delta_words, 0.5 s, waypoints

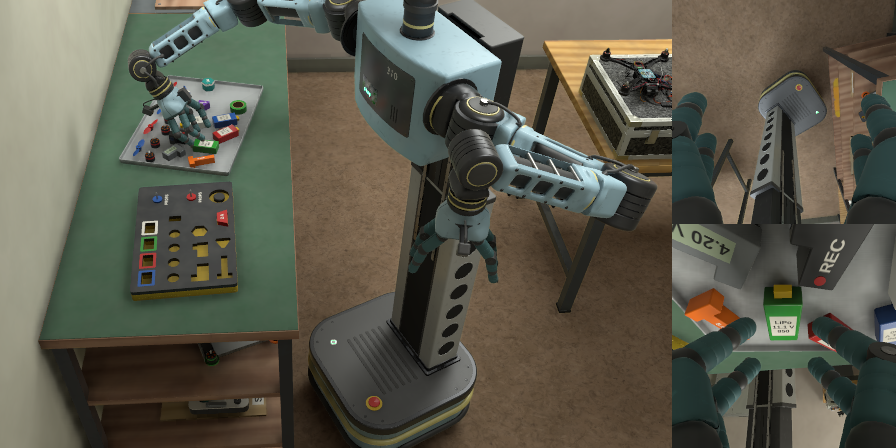R -323 1138 1507, 54 84 -8, 14 0 99, 41, tips 19 -28 131, 19 29 131, -19 28 131, -19 -28 131. L 222 872 814, 0 100 0, -99 0 15, 112, tips 19 66 131, 19 -66 131, -19 -66 131, -19 66 131. Base. Camera 2046, 2 70 72, 100 -3 0

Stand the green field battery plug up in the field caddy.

R right 1 down 22 tipaway 0 close 1t500500500i500500500m500500500r500500500 L right 0
